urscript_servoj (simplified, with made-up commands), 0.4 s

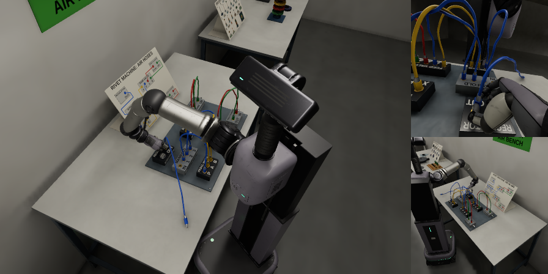R joints 126 52 -35 81 -9 -83 -141, 151 -461 66, -63 -3 -78, -12 99 6, 4, tips 15 27 90, 15 48 92, 5 38 52, -8 36 46. Torso joints 820. Base. Camera 545 307 1118, -42 -50 -76, -80 60 4
servoj([2.1981, 0.9115, -0.6047, 1.4107, -0.1658, -1.4510, -2.4561])
rq_move(244)
set_thumb([0.015, 0.027, 0.090])
set_index([0.015, 0.048, 0.092])
set_middle([0.005, 0.038, 0.052])
set_ring([-0.008, 0.036, 0.046])
set_torso([0.820])
set_base([0.000, 0.000, 0.0000])

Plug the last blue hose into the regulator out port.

servoj([2.1888, 0.9170, -0.5969, 1.4069, -0.1671, -1.4469, -2.4556])
rq_move(255)
set_thumb([0.016, 0.042, 0.082])
set_index([0.019, 0.033, 0.081])
set_middle([0.005, 0.038, 0.053])
set_base([0.000, 0.000, 0.0003])
